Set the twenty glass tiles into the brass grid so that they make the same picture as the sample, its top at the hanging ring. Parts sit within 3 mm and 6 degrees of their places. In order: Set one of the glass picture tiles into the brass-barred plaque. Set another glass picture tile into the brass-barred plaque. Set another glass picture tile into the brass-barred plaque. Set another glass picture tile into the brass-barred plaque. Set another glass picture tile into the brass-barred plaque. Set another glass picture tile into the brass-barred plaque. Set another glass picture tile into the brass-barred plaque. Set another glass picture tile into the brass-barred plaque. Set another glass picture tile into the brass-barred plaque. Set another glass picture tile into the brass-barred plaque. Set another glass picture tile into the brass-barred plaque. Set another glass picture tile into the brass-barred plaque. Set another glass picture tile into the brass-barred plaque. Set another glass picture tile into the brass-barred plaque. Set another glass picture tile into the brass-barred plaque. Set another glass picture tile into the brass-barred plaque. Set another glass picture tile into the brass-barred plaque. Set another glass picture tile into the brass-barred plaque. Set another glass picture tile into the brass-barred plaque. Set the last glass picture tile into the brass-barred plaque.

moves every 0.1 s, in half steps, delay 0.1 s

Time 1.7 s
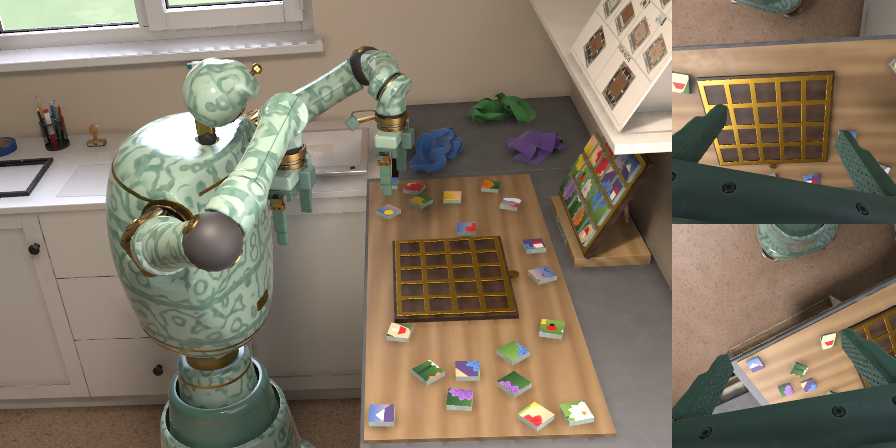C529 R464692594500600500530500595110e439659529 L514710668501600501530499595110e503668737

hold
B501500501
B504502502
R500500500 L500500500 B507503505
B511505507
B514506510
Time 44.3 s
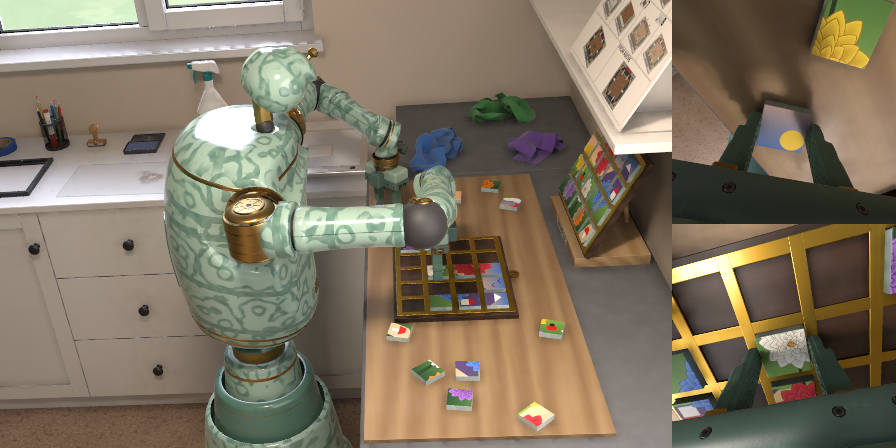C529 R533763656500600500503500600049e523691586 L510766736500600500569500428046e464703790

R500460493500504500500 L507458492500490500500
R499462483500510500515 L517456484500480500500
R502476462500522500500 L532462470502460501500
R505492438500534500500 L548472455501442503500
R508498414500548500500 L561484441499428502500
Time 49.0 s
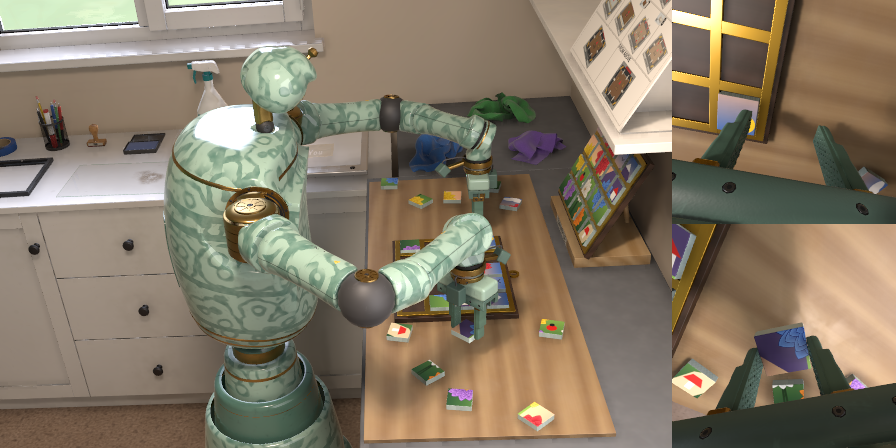C529 R543754589500600500571500429046e497694535 L563755699500600500506500600064e515706754

R506498567501590498500 L486500566
R506498567501590498500 L486498566500502500500
R508500568501590498500 L487498567500504500500
R506500567500590500500 L487500567
R506498567498590499500 L487500564502502501500
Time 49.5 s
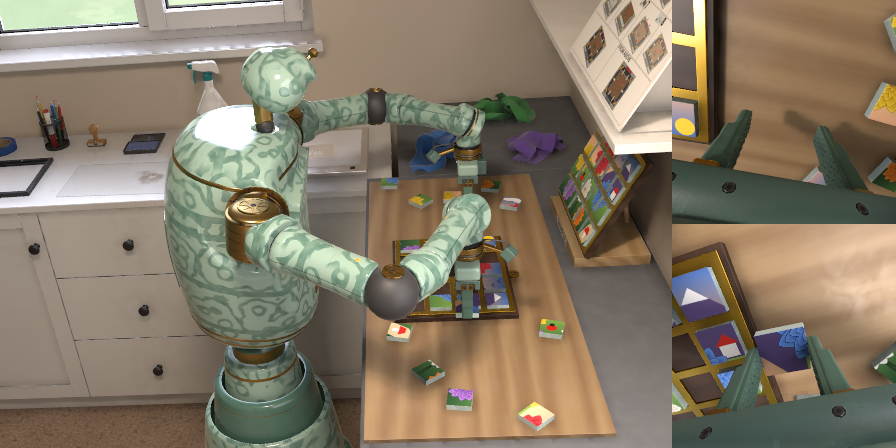C529 R545754608500600500493500400046e507700547 L559755717500600499508501600064e505706767

R506498567498592499500 L487500564502504501500
R506500567501592498500 L487500567500504500500
R506500567501590498500 L487500567
R505502566500588500500 L487502564501502498500
R504504559498580499500e518514555 L488506558501504498500
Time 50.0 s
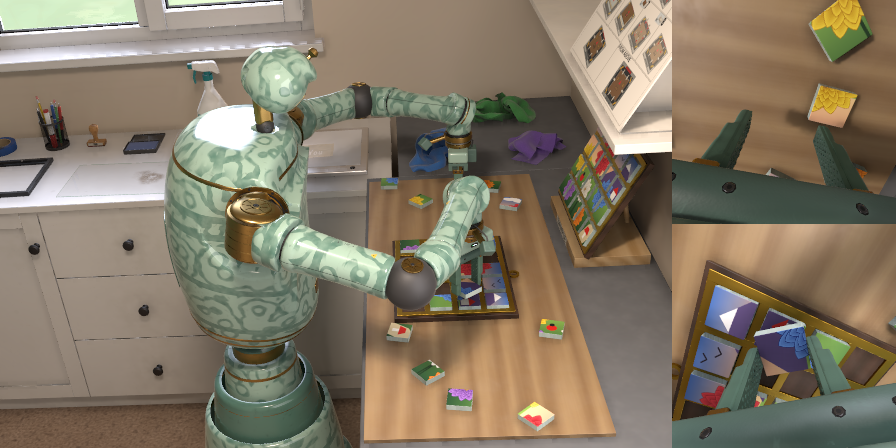C529 R547754627500600500419500441046e515707563 L555755735500600500512500599064e495705776

R505506550499568497500e515504544 L491508550
R504504535501548498500e509502531 L493506535
R501502522501530498500e505500519 L495502520
R499500509501514498500e502498508 L497500510
hold
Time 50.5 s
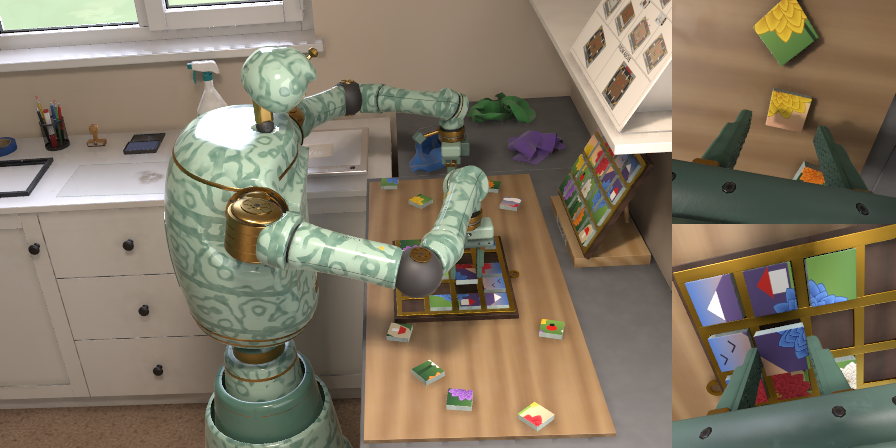C529 R548755640500600500400500499046e519709574 L553756749500600500513500599064e488704781

hold
hold
L498500499500502500500
R498500499 L498502499
R500510500 L500516500
R503520502 L501530503
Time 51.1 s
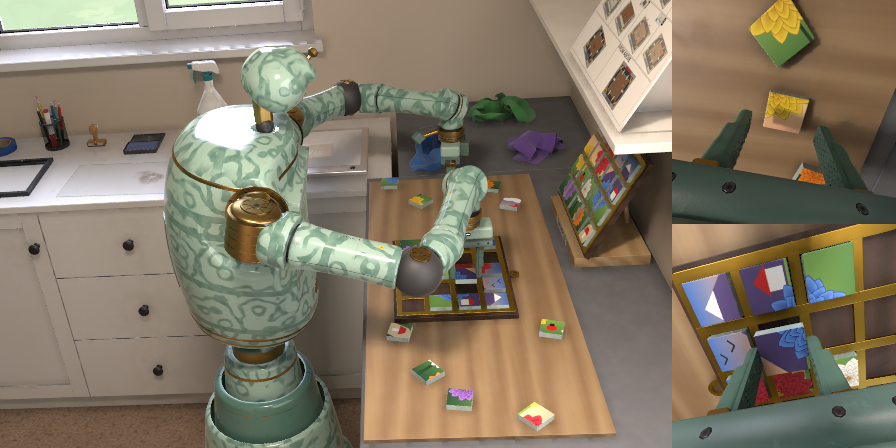C529 R548756641500600500400500503046e519709574 L552757749500600500514500599064e488704781

R502524504 L499538502
R499524502500498500500 L499536502
R498518499 L500524500
R499512497 L498512499500500500480
R500506500 L498504499
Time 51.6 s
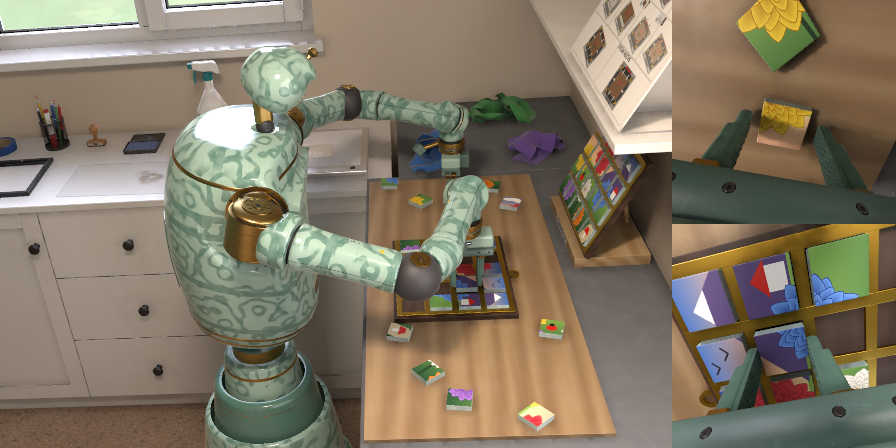C529 R548762641500600500400500502046e518712575 L553766750500600500514500599064e488708781

R500504500500500500503
hold
hold
hold
R498482499 L500484500
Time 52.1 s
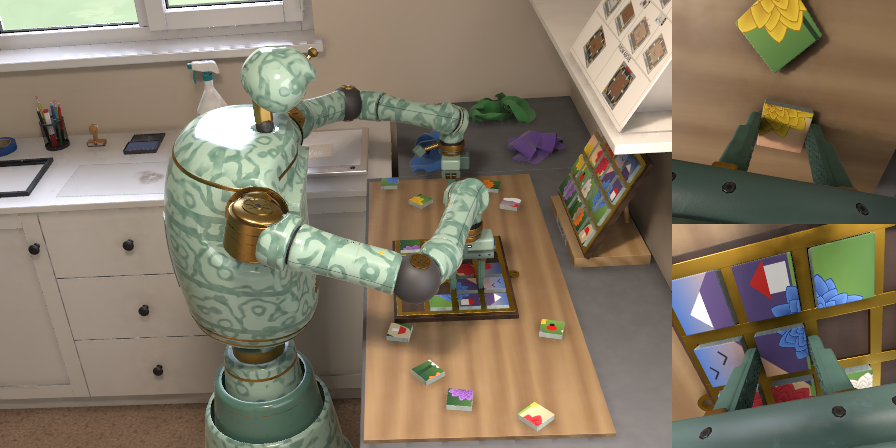C529 R549763641500600500400500502049e518713575 L552766750500600500514500599046e488708780

R498466499 L499468497
R495460497500496500500 L498456487
R487462490500490500509 L498456473
R472478476500476500500 L497462447500498500500
R457492463499460502500 L495470420500496500500
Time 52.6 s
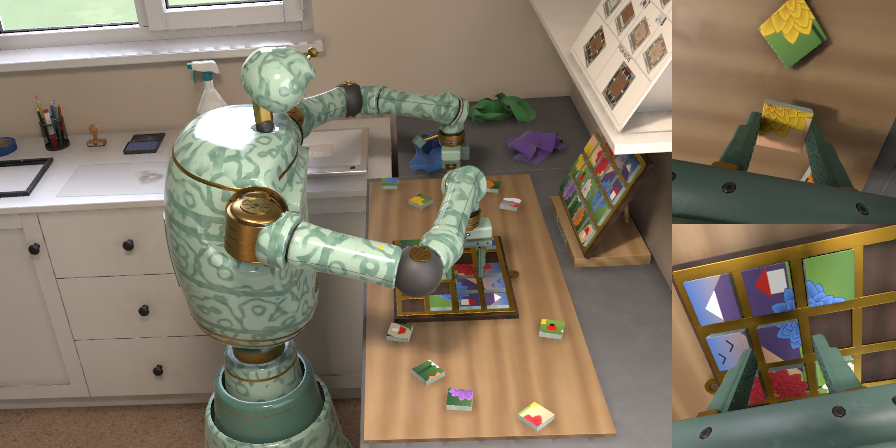C529 R547755639500600500400500496058e519708573 L552757745500600500514500599046e489705780

R442498449499444502500 L493482400502494501500
R431498440502432501500 L493494388501494503500
R424500436501428503500 L493498384499494502500
R423498435499428502500 L493498384498494499500
R423500435499426502500 L492500385498494499500e554508437
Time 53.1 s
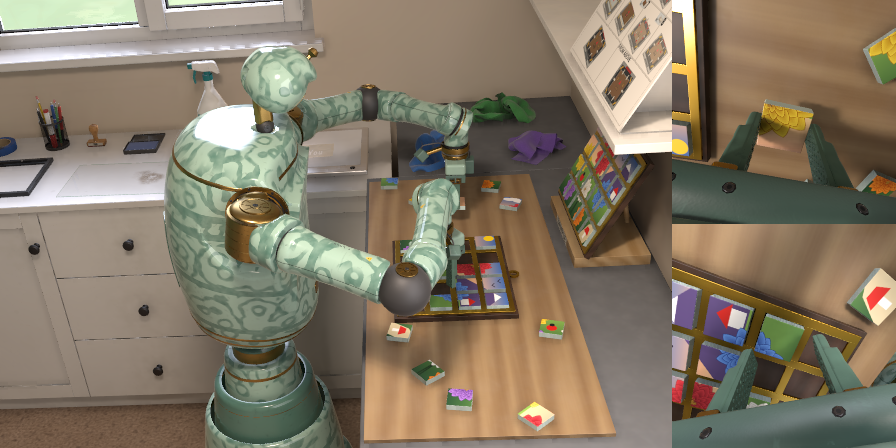C529 R530754624500600500419500442058e512705556 L552755717500600500508500600046e502705771

R424502436499426502500 L494502386500496500500e554508430
R431504440499434502500 L495504396500496500500e549506431
R442506449501444503500 L494504413497496501500
R458504465501460503500 L495504439497496501500
R475502480499476502500 L497502463
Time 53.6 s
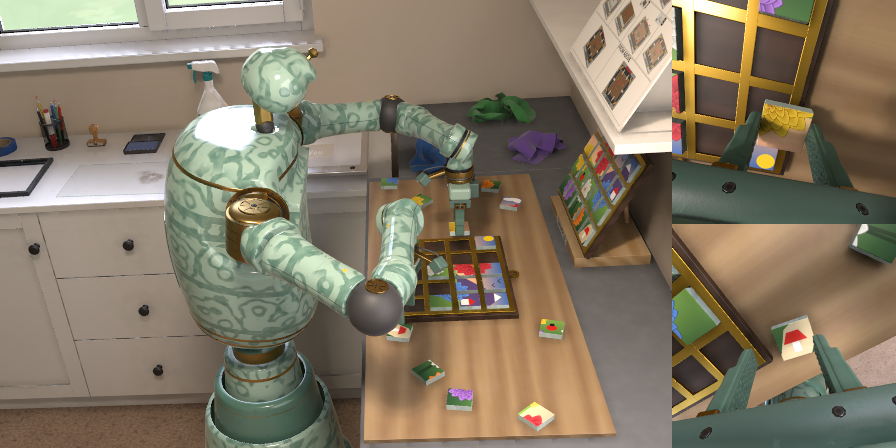C529 R512756608500600500467500406058e499701538 L551756689500600500504500600046e515706753

R488500493 L500500484
R497500498500498500500 L500500496
hold
hold
R499516502500500500495 L497510501
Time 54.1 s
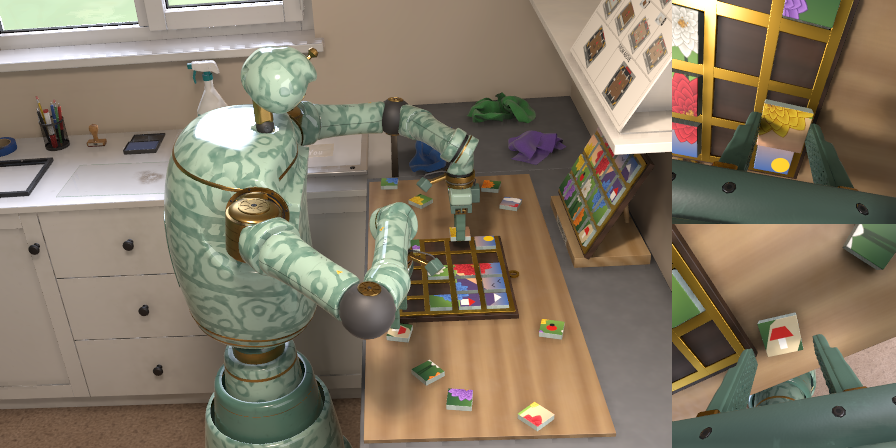C529 R510756606500600500474500403058e496700535 L551756686500600500503500600046e517706749

R500534504 L497522501
R501542503 L498526499
R501538503 L500524500
R499526502 L500518500
R500512500500500500491 L500512500
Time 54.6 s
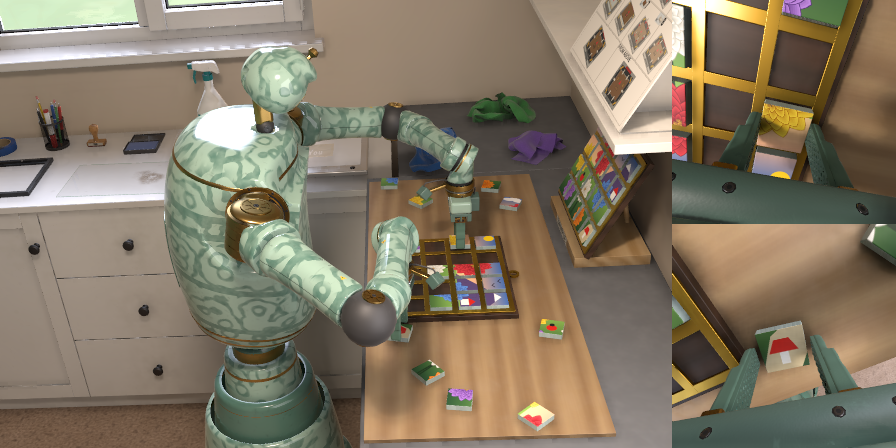C529 R510765607500600500474500403053e496704536 L551762686500600500504500600046e517710749

R498504499 L498506499
L498504499500500500503
L500502500
hold
hold
hold
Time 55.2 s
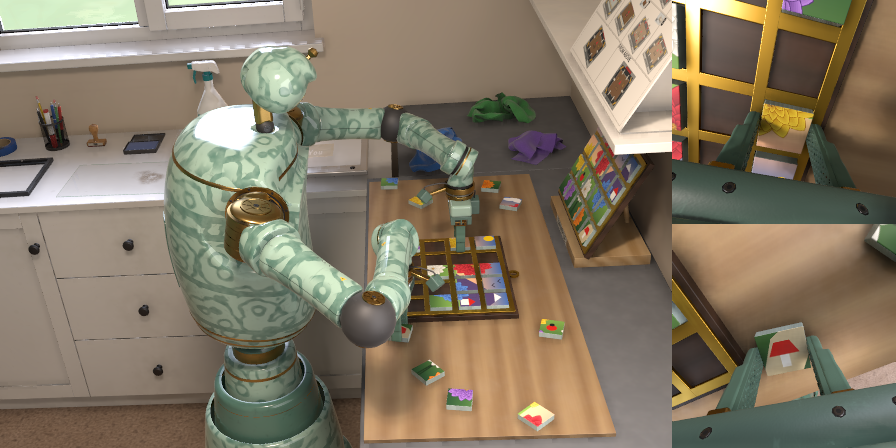C529 R510766607500600500474500403046e496705536 L551764686500600500504500600049e516711749

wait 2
R498486499 L500484500
R500470500 L499468502
R501458505500498500500 L503458507500502500500
R504456512500496500500 L513458517500504500515
R510460522500492500500 L534472541500510500500
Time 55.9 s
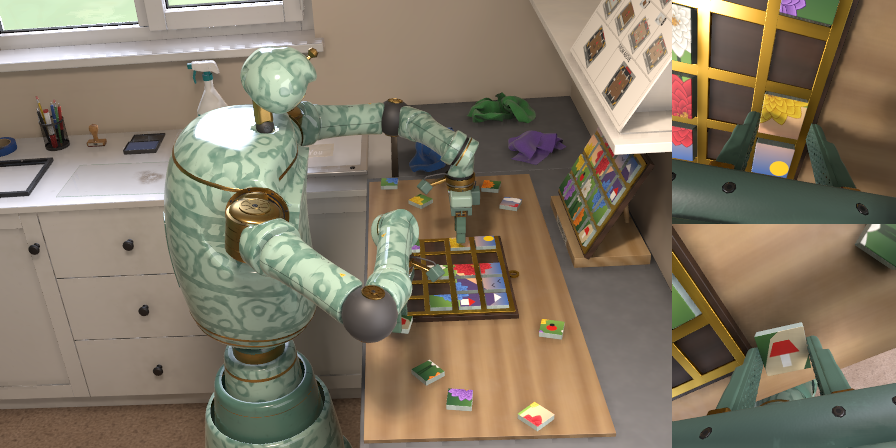C529 R510760607500600500474500403046e497702536 L551758686500600500504500600049e517707749

R514468532500490500500 L555488568500516500500e487506522
R516482540500488500500 L574498594500522500500
R518494544500486500500 L587502611501526498500
R520500545500486500500 L595502618499528497500
R520502545500484500500 L595504618501528498500
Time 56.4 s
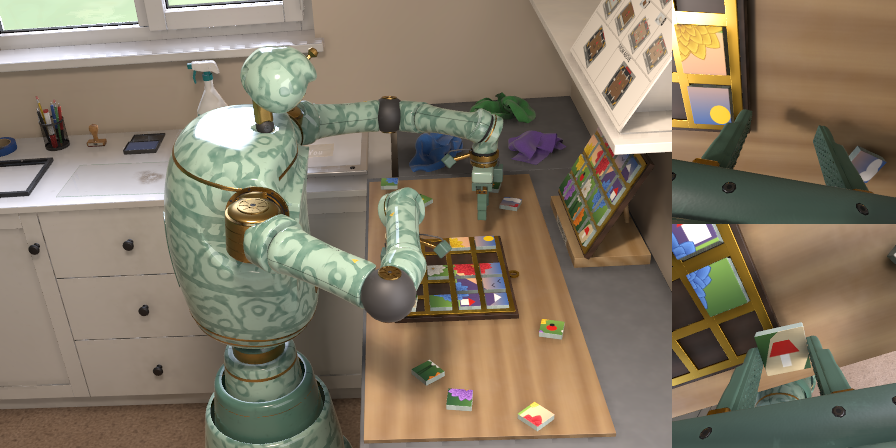C529 R514754617499600500486500401046e505699544 L570754710499600500523501597064e514707754

R517504541501486498500 L586508608502526497500
R514506534501490498500 L574510591502524497500
R509504524500492500500 L552508564502516497500
R505502515500494500500 L533504539502510497500
L515500518
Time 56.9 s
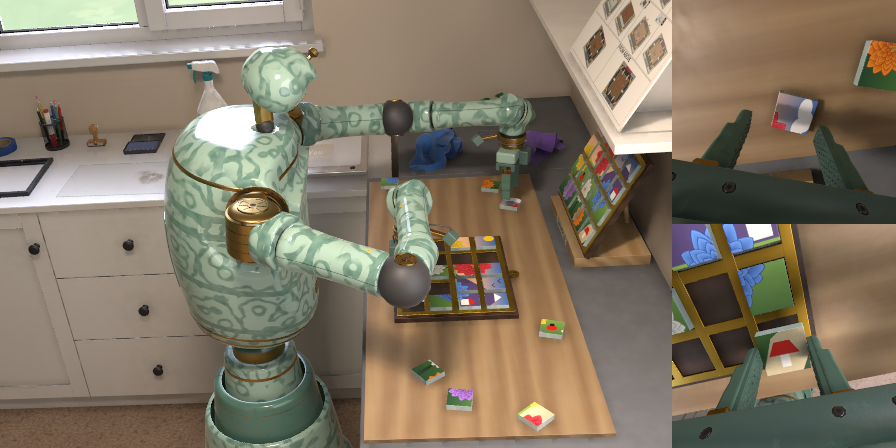C529 R518755627500600499497499400046e512699554 L588757734499600499542501591064e518707748

hold
hold
hold
hold
hold
R497510501 L496516500
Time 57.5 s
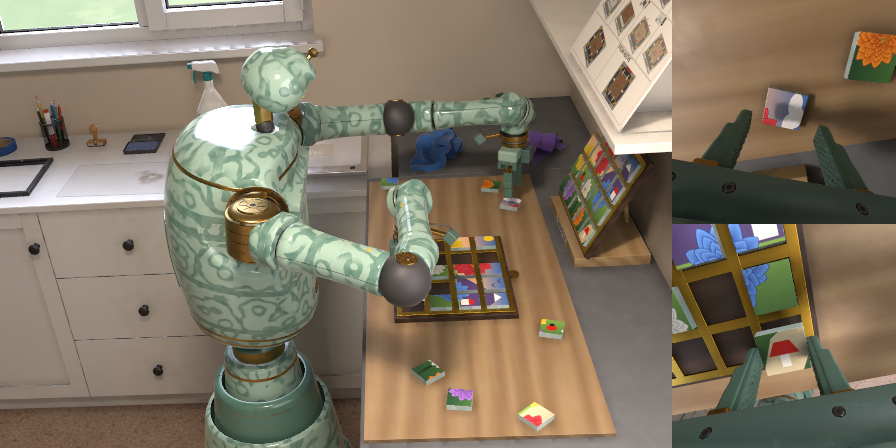C529 R519755627500600500497500400046e512700555 L590757736500600500544500590064e518707747

R496522500 L495532501
R498526499 L495538501
R500524500 L497536501
R498518499 L497524501
R498512499 L498512499500500500480
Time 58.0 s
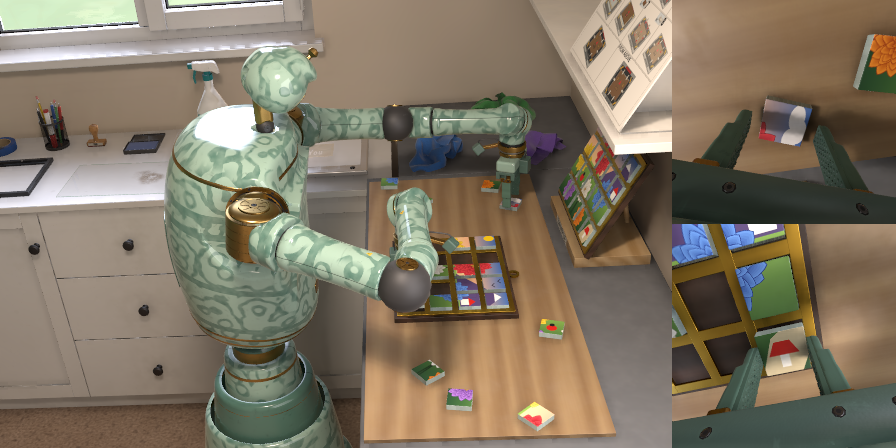C529 R518761627500600500497500400046e512703555 L589764736500600500544500590064e517711747

R498508499
R500504500500500500503
hold
hold
hold
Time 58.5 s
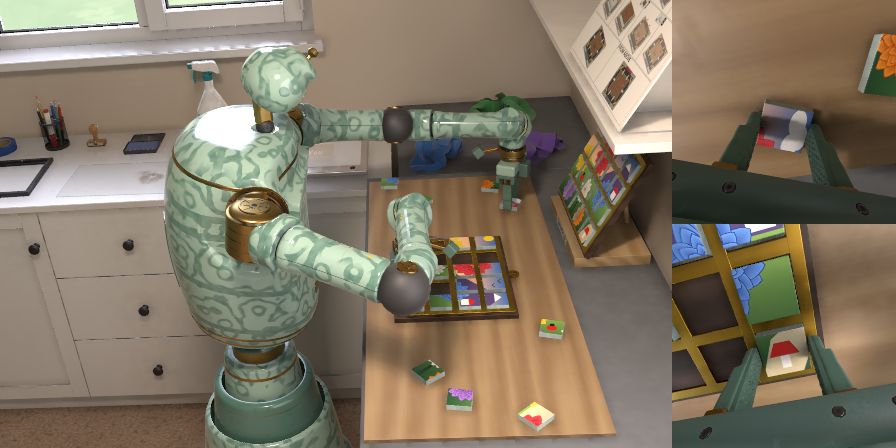C529 R518763627500600500497500400049e512704555 L589766736500600500544500590046e517711747

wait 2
R497484501 L499484502
R498468499 L498468499500502500500
R499460495500498500500 L494456487500508500500
R500462484500494500515 L489454472501514498500
R501478463500488500500 L479462445500526500500
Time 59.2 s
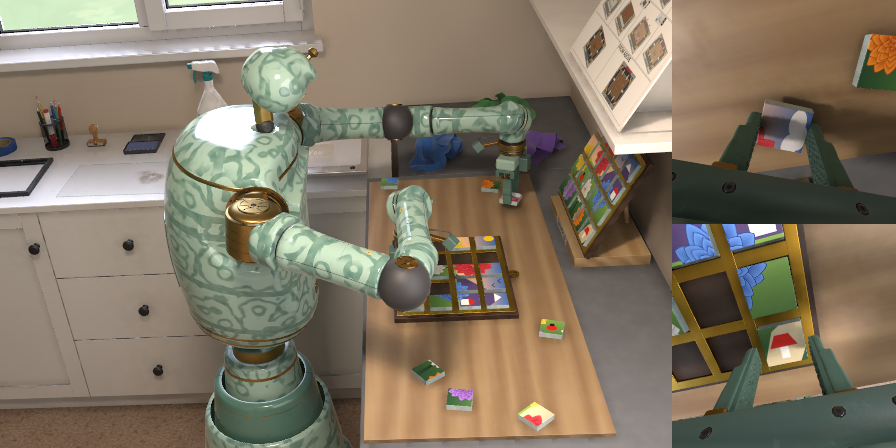C529 R518758627500600500497500400049e512701554 L588762735500600500545500589046e517709748

R500492442500482500500 L467472419500540500500
R502498419500474500500 L460484396500552500500
R504500404500468500500 L454494386500558500500
R504500397499466502500 L453498381499560502500
R502498396499466502500 L451500379499560502500
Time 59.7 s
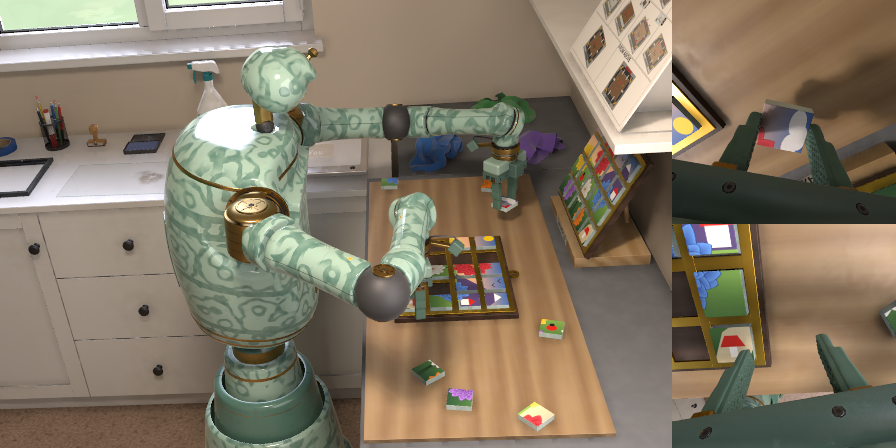C529 R519754609500600500518500402064e500696539 L580754712501600501577499564046e518710747

R502500396500466500500 L453500381500560500500
R504502397500466500500 L454500383498558499500
R502504408499468502500 L457504393497552501500
R503506422497472501500 L463508410499546502500
R503504445498480499500 L474506438500534500500
